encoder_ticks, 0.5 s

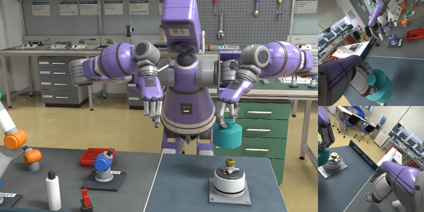R joints 133 38 -76 109 72 -86 56, 546 -64 210, 0 0 -100, 97 25 0, 22, tips 15 21 124, 15 72 126, 6 43 74, -10 40 66. L joints 149 61 -97 114 99 -63 15, 505 158 198, -1 0 -100, -76 65 0, 29, tips 15 -26 124, 23 -69 125, 6 -70 125, -10 -43 56. Torso joints 305. Base. Camera 1545 90 558, -95 -14 -29, -14 99 -1
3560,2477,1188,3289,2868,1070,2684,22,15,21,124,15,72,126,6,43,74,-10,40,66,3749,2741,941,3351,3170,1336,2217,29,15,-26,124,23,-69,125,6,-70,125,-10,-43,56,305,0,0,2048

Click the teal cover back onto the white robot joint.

3560,2478,1188,3290,2868,1070,2684,21,15,21,124,15,72,125,6,44,74,-10,41,66,3717,2633,915,3167,3121,1364,2245,14,16,-49,116,22,-57,122,6,-58,121,-10,-42,56,305,0,0,2048
